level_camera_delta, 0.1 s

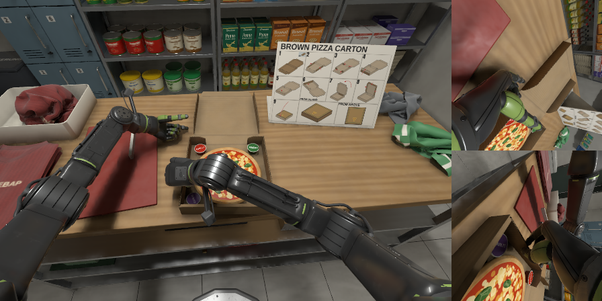R -124 535 356, 0 82 57, -100 0 -1, 0, tips 15 43 123, 16 55 125, 7 44 69, -10 40 62, -21 39 56. L -148 511 580, 97 8 21, 17 -88 -44, 71, tips 15 12 123, 15 -104 124, 6 -44 74, -10 -40 66, -22 -39 59. Base. Head 0 49. Camera 577, 0 75 66, 100 0 0

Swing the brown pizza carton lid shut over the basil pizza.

R501488500t503523489i505475488m500500497r500500497l500500498 L500500500500500500501t500500500i500499500m500500499r500500499l500500500 B500500500 E501499
